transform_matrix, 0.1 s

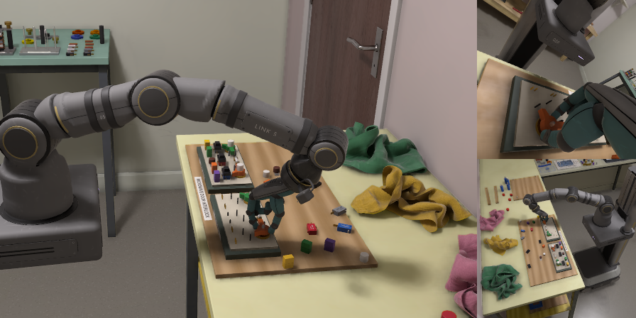R 483 -149 49, 0 0 -100, -77 64 0, 9, tips 12 25 104, 12 56 105, 5 37 53. Base. Camera 169 -1134 676, 23 88 -43, 97 -23 4
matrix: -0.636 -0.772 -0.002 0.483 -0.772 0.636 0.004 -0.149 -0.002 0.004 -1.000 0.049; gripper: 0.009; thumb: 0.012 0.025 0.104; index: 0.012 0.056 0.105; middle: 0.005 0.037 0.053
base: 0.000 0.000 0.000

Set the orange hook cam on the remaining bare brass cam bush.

matrix: -0.635 -0.773 -0.001 0.483 -0.773 0.635 0.004 -0.149 -0.002 0.003 -1.000 0.045; gripper: 0.000; thumb: 0.013 0.035 0.101; index: 0.015 0.047 0.103
